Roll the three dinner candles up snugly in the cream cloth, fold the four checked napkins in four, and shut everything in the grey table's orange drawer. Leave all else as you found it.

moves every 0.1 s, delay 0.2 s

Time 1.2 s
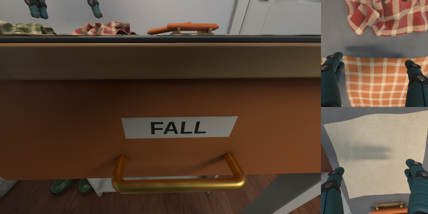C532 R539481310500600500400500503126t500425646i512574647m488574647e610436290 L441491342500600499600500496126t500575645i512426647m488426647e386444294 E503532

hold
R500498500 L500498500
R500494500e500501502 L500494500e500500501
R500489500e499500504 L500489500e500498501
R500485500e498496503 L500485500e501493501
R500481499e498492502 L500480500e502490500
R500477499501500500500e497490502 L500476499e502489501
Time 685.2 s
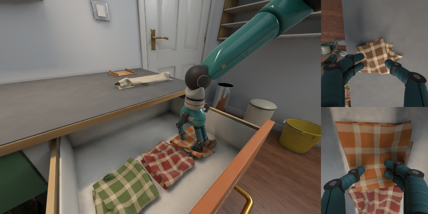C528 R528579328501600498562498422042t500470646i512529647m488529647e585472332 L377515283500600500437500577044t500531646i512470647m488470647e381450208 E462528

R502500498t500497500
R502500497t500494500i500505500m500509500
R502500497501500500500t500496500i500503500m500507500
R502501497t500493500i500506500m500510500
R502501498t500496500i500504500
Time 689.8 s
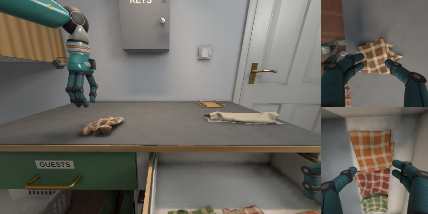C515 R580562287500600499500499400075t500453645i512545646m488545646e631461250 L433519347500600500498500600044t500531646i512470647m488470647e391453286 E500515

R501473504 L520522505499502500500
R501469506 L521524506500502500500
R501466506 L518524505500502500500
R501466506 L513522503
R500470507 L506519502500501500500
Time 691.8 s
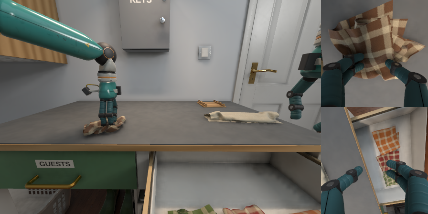C514 R580521308500600500477500403050t500466645i512533647m488534647e630451252 L455540352500600498488502599045t500531646i512470646m488470647e408464297 E500515

R497496508500506500500 L522500503500487500500
R497496507500506500500 L522500503500487500500
R497497507500505500500 L522500502500487499500
R497497507500505500500 L522500502500487500500
R497497507500505500500 L522500502500487500500
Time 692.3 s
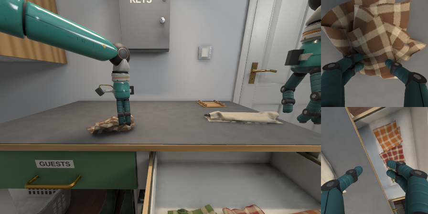C514 R579518313500600500466500406050t500466645i512533647m488534647e628451256 L466540353500600498465501594045t500532646i512469646m488469647e417465301 E500515

R497497507500506500500 L521500502500487500500
R497497507500506500500 L520500501501487500500
R496497506500505500500 L520500501501488500500
R497497506500505500500 L520500501500488500500
R497498506500505500500 L521501500500488500500
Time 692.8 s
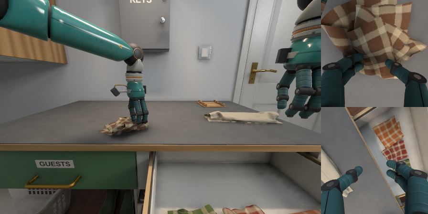C514 R577517317500600500457500410050t500466645i512533647m488534647e626452260 L478540354500600499443501582045t500532646i512469646m488469647e426466303 E500515

R497498506500506500500 L521500500500487500500
R496498505500506500500 L522500500500486499500
R496498505500505501500 L523500499500486499500
R497498505501505501500 L523500499500487500500
R497498505501506500500 L523500500500487500500
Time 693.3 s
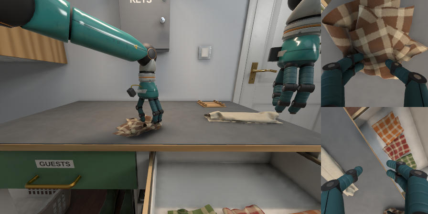C514 R575515320500600500447500415050t500466645i512533647m488534647e624452263 L489540354501600499425502566045t500532646i512469646m488469646e436467304 E500515

R496498506500506500500 L523501500500486500500
R495499506500506500500 L522501499500486500500
R496499505500505500500 L520500499501487500500
R496499505500505500500 L519500499501488500500
R496499505500506500500 L519500500500489500500
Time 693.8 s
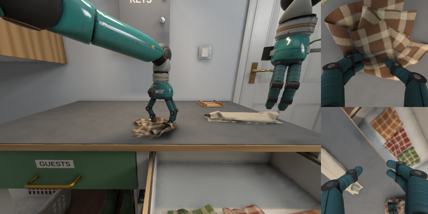C514 R573514323500600500439500421050t500466645i512533647m488534647e623452266 L502541353501600499410502544045t500532646i512470646m488470646e448468303 E500515

R495499505500506500500 L517501500500490500500
R495499505500506500500 L514501499500491500500
R495500506500506500500 L511500499500493500500
R495500506500506500500 L509500500500495500500
R497500503500504500500 L506501500500497500500
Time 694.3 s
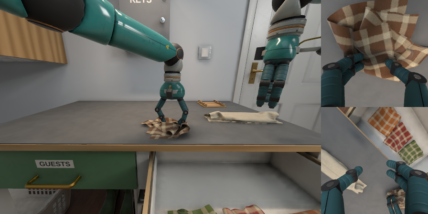C514 R571514326500600500430500428050t500466645i512533647m488534647e621453269 L511540353501600499403501525045t500532646i512470646m488470646e458469301 E500515

hold
L500500500
hold
hold
R498500502500502500500 L500497500
R495500505500505500500 L500494500
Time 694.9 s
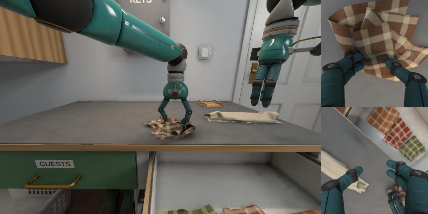C514 R569514327500600500426500432050t500466645i512533647m488534647e619453270 L514540353501600499402501520045t500532646i512470646m488470646e461470301 E500515

R493500507500507500500 L500490500
R493500507500507500500 L500486500
R492500506500507500500 L497480499500502500500
R492500506500508500500 L493474497500505500500
R490500507500509500500 L489471496500508500500
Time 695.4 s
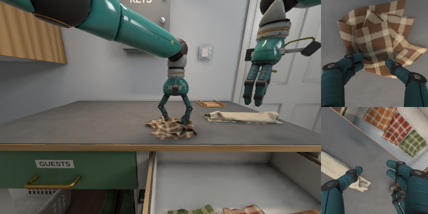C514 R567514330500600500421500439050t500466645i512533647m488534647e617453273 L514536353501600500402501520045t500532646i512469646m488469647e460467301 E500515

R489500507500509500500 L487473495500511500500
R489500507500508500500e491496508 L485480495500512500500
R489500507500508500500e491498508 L484488495500512500500
R488499507500508501500e490499509 L482493495500513500500
R488501507500507501500e490500509 L481494495499514500500
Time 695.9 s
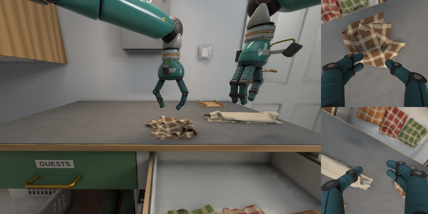C514 R562514333500600500413500451050t500466645i512533647m488534647e613453278 L509524351501600500406501534045t500532646i512469646m488469647e450458303 E500515

R487500507500507500500e490502509 L480494495499515500500
R486500506500507500500e490503509 L478494495500515500500
R485500505500506500500e489501509 L477495496500516501500e476492497
R483500505500505500500 L476495496500517501500
R481501505500505500500 L477495495500517500500
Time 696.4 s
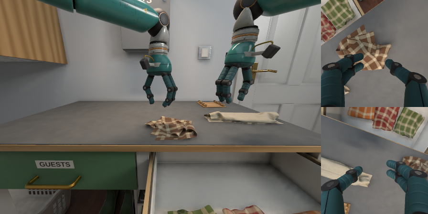C514 R555514337500600500406500465050t500466645i512533647m488534647e607454283 L497519348501600499419502559045t500532646i512469646m488469647e437455303 E500515

R479503505500505500500 L475497495500518500500
R477502505500505500500 L475496496500518500500
R476502505500505500500 L475496496500518501500
R475503505500505500500 L475497496500518501500
R474503506500504500500 L475497496500518500500
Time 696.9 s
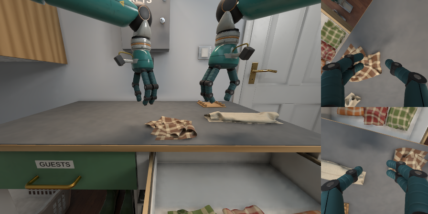C514 R544515340500600500403500474050t500466645i512533647m488534647e599455289 L484517346501600500443501582045t500532646i512469646m488469647e424453301 E500515

R473503506500504500500 L476497496500517500500
R473504505500504500500 L477498496500516500500
R474504504500504501500 L478498496500516500500
R475504505500504501500 L479498496500515501500
R476503505501504500500 L481498497500514501500
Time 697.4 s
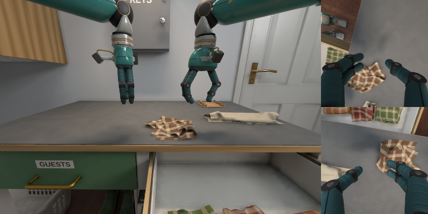C514 R530517343501600500402501483050t500466645i512533647m488534647e588457295 L471516344501600500473500596045t500532646i512469646m488469647e412452297 E500515

R477503504501503500500 L482498497500513500500
R480502503500503500500 L483499497500512500500
R483503503 L485499498500510500500
R485503503500502500500 L488499498500508500500
R488502502 L491498498500507501500
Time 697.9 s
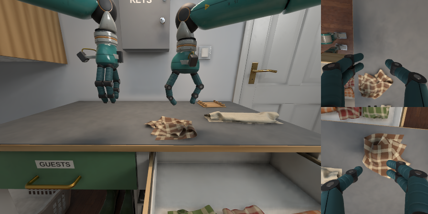C514 R517518345500600500401500489050t500466645i512533647m488534647e577458299 L460515342500600500499500600045t500532646i512469646m488469647e403452293 E500515

R494500501 L495499499
R498500500 L498499500500501500500
hold
hold
R492503502500501501500t500502500i500497500m500497500
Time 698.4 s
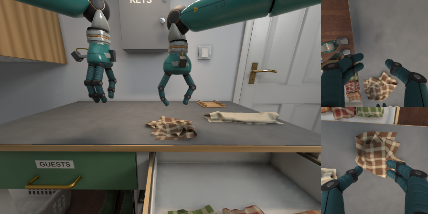C514 R512519346500600500400500491050t500466645i512533647m488534647e572459300 L456514341500600500509500600045t500532646i512469646m488469647e400452292 E500515

R483507504t500505500i500495500m500494500
R475510504500501500500i500495500
R471511505500502500500t500501500i500499500m500498500
R470511505500502501500t500506499i500495499m500495499
R472512505t500502500i500498500m500498500
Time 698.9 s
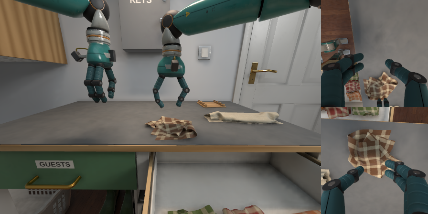C514 R505522348500600500400500492043t500469645i512529647m488529647e565460301 L456514341500600500509500600045t500532646i512469646m488469647e400452292 E500515

R477513504500501501500t500504499i500496499m500496499
R482513503t500499500i500501500m500501500
R488514502i500501500m500501500
R491516501
R494517500
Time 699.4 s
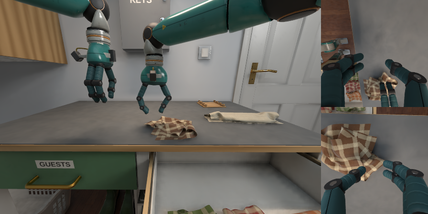C514 R492528350499600500400499495035t500473645i512526646m488526646e550465302 L456514341500600500509500600045t500532646i512469646m488469647e400452292 E500515

R495517500
R496515500
R498513500
R500510501
R500508500
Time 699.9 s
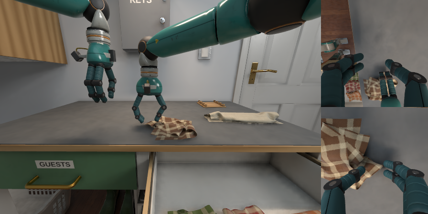C514 R488537350498600500400498495038t500472645i512527646m488527647e546470301 L456514341500600500509500600045t500532646i512469646m488469647e400452292 E500515

R500506500
R500505500t500502500i500498500m500498500
R501503500t500503500m500497500
R502502500i500497500m500497500
R503502500t500504499i500497499m500496499
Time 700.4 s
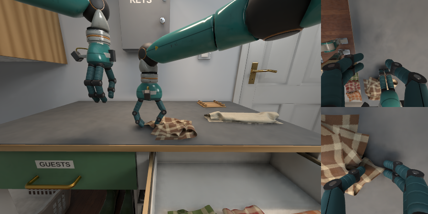C514 R488541350498600500400498495037t500472645i512527646m488527647e545472301 L456514341500600500509500600045t500532646i512469646m488469647e400452292 E500515

R503502500500500500500t500513496i500490497m500490497
Rt500521493i500483495m500483495
R502501500t500522492i500483495m500483495
R503500501t500515494i500486496m500486496
R503500501t500507499i500492499
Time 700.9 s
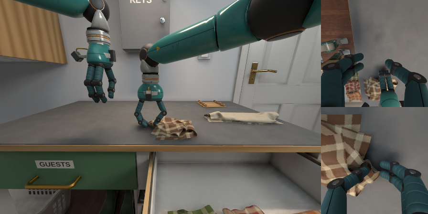C514 R489541350499600500400499495021t500481643i512519645m488519645e546472301 L456514341500600500509500600045t500532646i512469646m488469647e400452292 E500515

R502500500t500500502i500497501m500497500
R502499500t500499502i500499501m500499501
R503500500t500497502i500500501m500499501
R503500500t500500501i500498500m500498500
Rt500508497i500492497m500492497
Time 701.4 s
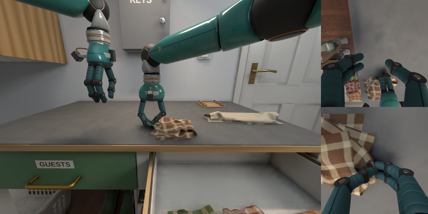C514 R490541350498600500400498495000t500495640i512507643m488507643e548472301 L456514341500600500509500600045t500532646i512469646m488469647e400452292 E500515

R502500500t500514493i500488495m500488495
R502500500t500514493i500488495m500487495
R503500500t500514493
Ri500489495m500487494
R502501500t500515492i500488494m500486493
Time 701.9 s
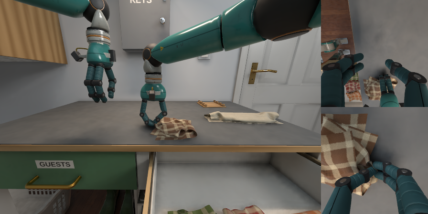C514 R492541350498600500400498495000t500495641i512504643m488506644e549472301 L456514341500600500509500600045t500532646i512469646m488469647e400452292 E500515

hold
hold
R500501500
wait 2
R501498500
R501495500
R501492500
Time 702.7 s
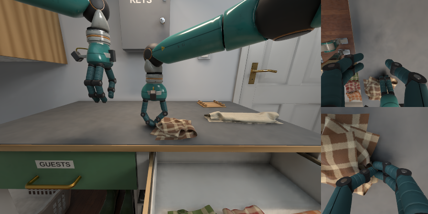C514 R492541351498600500400498495000t500496641i512504643m488506644e550472302 L456514341500600500509500600045t500532646i512469646m488469647e400452292 E500515

R502489500
R505484499
R508480498
R509479497
R509482497
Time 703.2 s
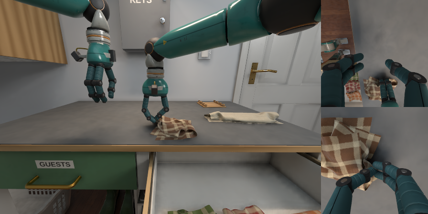C514 R494536350499600500400499495000t500496641i512504643m488506644e552469302 L456514341500600500509500600045t500532646i512469646m488469647e400452292 E500515

R505490499
R502496500
hold
hold
R505496499 L503501500500505500500
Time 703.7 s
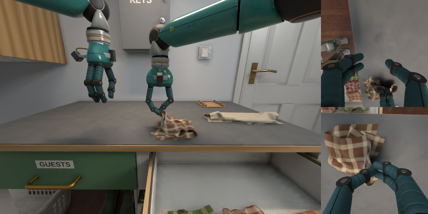C514 R497529349499600500400499495000t500496641i512504643m488506644e557465302 L456514341500600500509500600045t500532646i512469646m488469647e400452292 E500515

R509492498 L505501500500510500500
R513489497 L507501500500514500500
R515488496 L508501499500516500500
R517487496 L509502499500518500500
R517487496 L510502499500518500500
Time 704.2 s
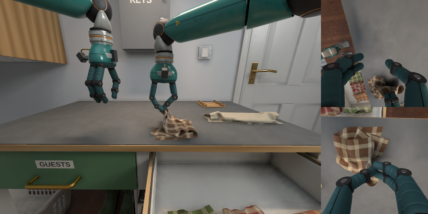C514 R502525348499600500400499495000t500496641i512504643m488506644e561463302 L458514341500600500525500597045t500532646i512469646m488469647e401452293 E500515

R517489496 L510502499500518501500
R517491496 L510502499500518501500t500498500i500503500m500503500
R517493496 L511502499500517500500t500496499
R517495496500499499500 L511502499500516500500t500498500e508499504
R518496495500498499500e517494496 L513503500500516500500t500495499i500503499m500503499e509499503
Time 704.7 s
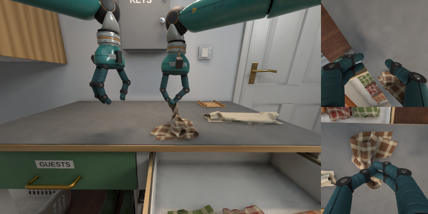C514 R511519346498600500400498495000t500496641i512504643m488506644e571459300 L464515341499600500556500583043t500531646i512470646m488470647e404453295 E500515

R519496495500497500500e518493495 L514504499500517500500t500500501i500500501m500501500
R518496495500496500500 L515504499500517500500t500501500
R518498495500496499500 L515504499500517500500i500499501m500499501
R517498496500496499500 L516504499500517500500t500501500
R517498496500496499500 L516505499500517500500
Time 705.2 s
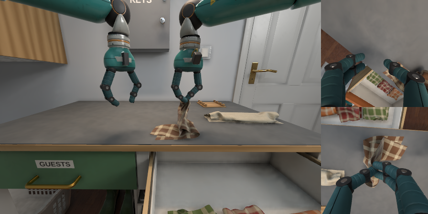C514 R520517343499600500401499490000t500496641i512504643m488506644e580456298 L471517340500600500579500561039t500529645i512472647m488473646e409454297 E500515

R515499496 L515505499500517500500
R514499496500499500500 L515504498500516500500
R513500496 L514504498500515500500
R512500496 L514504499500514500500
R511501496 L512504500500512500500
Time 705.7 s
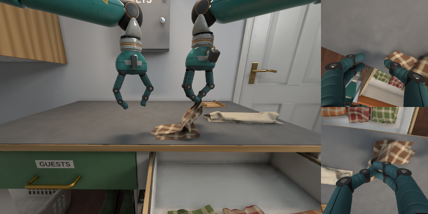C514 R529516341500600500401500485000t500496641i512504643m488506644e588456295 L479519339500600500594500534040t500529645i512472647m488472647e416456299 E500515

R510501496 L511503499500510500500
R508501496 L508503499500509500500
R506500498 L507502500500507500500
R504500499
L501500500500501500500
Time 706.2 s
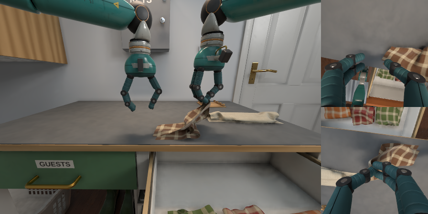C514 R534516339500600500401500485000t500496641i512504643m488506644e594455292 L485521339500600500599500513040t500529645i512472647m488472647e420458301 E500515

hold
hold
L503504498500503500500t500501500i500499499m500499499
R500501500 L506508495500506500500t500510500i500490499m500490499
L509511493500509500500t500513500i500487500m500487500
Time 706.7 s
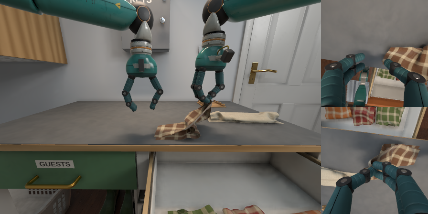C514 R535516339500600500401500485000t500496641i512504643m488506644e595455292 L486521339500600500599500512040t500529645i512472647m488472647e421458301 E500515

L510512493500510500500t500511500
R499501500 L510513493500510500500
L510514493500510500500
R500501500 L509515494500508500500
L508515495500505500500
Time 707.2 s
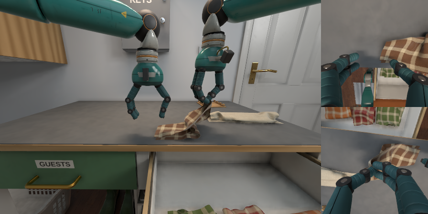C514 R535517339500600500401500485000t500496641i512504643m488506644e595456292 L491528335500600500600500494065t500542645i512459647m488459647e424461302 E500515

R500501500 L506515496
L504516497
R500501500 L502516498
R500501500 L502514499500500499500
R500501500 L501510500
